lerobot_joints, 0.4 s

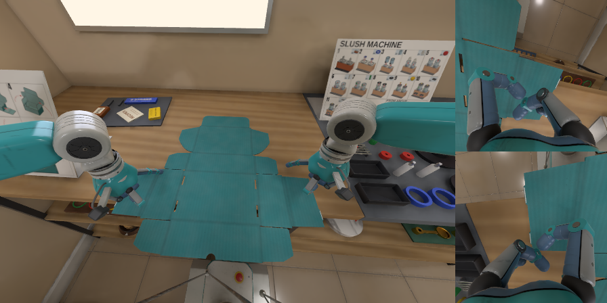R joints 39 36 -69 86 54 -80 18, 369 -227 833, -11 -9 -99, 77 63 -15, 59, tips 0 23 85, 19 0 91, 0 96 108, -19 0 91. L joints 18 42 -52 101 42 -84 22, 306 273 828, -8 5 -100, -87 48 10, 61, tips 0 -24 85, 19 0 91, 0 -97 107, -19 0 91. Torso joints 628. Base. Head 4 49. Camera 153 6 1219, 65 4 -76, 7 -100 0
{"right_j1.pos": 38.6, "right_j2.pos": 36.2, "right_j3.pos": -69.0, "right_j4.pos": 86.3, "right_j5.pos": 54.0, "right_j6.pos": -79.7, "right_j7.pos": 17.9, "right_grip.pos": 47, "right_thumb_x.pos": 0.0, "right_thumb_y.pos": 23.4, "right_thumb_z.pos": 84.7, "right_index_x.pos": 19.5, "right_index_y.pos": 0.0, "right_index_z.pos": 91.0, "right_middle_x.pos": 0.0, "right_middle_y.pos": 95.6, "right_middle_z.pos": 108.2, "right_ring_x.pos": -19.5, "right_ring_y.pos": 0.0, "right_ring_z.pos": 91.0, "left_j1.pos": 18.0, "left_j2.pos": 41.5, "left_j3.pos": -52.1, "left_j4.pos": 100.9, "left_j5.pos": 41.6, "left_j6.pos": -84.5, "left_j7.pos": 21.6, "left_grip.pos": 48, "left_thumb_x.pos": 0.0, "left_thumb_y.pos": -23.5, "left_thumb_z.pos": 84.8, "left_index_x.pos": 19.2, "left_index_y.pos": 0.0, "left_index_z.pos": 90.8, "left_middle_x.pos": 0.0, "left_middle_y.pos": -97.5, "left_middle_z.pos": 107.0, "left_ring_x.pos": -19.4, "left_ring_y.pos": 0.0, "left_ring_z.pos": 90.7, "t1.pos": 628.3, "forward.pos": 0.0, "left.pos": 0.0, "turn_left.pos": 0.0, "pan.pos": 3.8, "tilt.pos": 49.2}

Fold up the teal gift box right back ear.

{"right_j1.pos": 42.6, "right_j2.pos": 36.7, "right_j3.pos": -71.6, "right_j4.pos": 81.4, "right_j5.pos": 55.7, "right_j6.pos": -77.3, "right_j7.pos": -0.7, "right_grip.pos": 48, "right_thumb_x.pos": 0.0, "right_thumb_y.pos": 23.7, "right_thumb_z.pos": 85.3, "right_index_x.pos": 19.8, "right_index_y.pos": 0.0, "right_index_z.pos": 90.9, "right_middle_x.pos": 0.0, "right_middle_y.pos": 97.9, "right_middle_z.pos": 106.6, "right_ring_x.pos": -19.8, "right_ring_y.pos": 0.0, "right_ring_z.pos": 90.9, "left_j1.pos": 17.8, "left_j2.pos": 29.6, "left_j3.pos": -56.0, "left_j4.pos": 100.7, "left_j5.pos": 32.3, "left_j6.pos": -87.8, "left_j7.pos": 34.0, "left_grip.pos": 48, "left_thumb_x.pos": 0.0, "left_thumb_y.pos": -23.6, "left_thumb_z.pos": 85.6, "left_index_x.pos": 19.4, "left_index_y.pos": 0.0, "left_index_z.pos": 91.4, "left_middle_x.pos": 0.0, "left_middle_y.pos": -97.2, "left_middle_z.pos": 107.0, "left_ring_x.pos": -19.4, "left_ring_y.pos": 0.0, "left_ring_z.pos": 90.5, "t1.pos": 628.3, "forward.pos": 0.3, "left.pos": 0.0, "turn_left.pos": 0.0, "pan.pos": 4.0, "tilt.pos": 49.1}
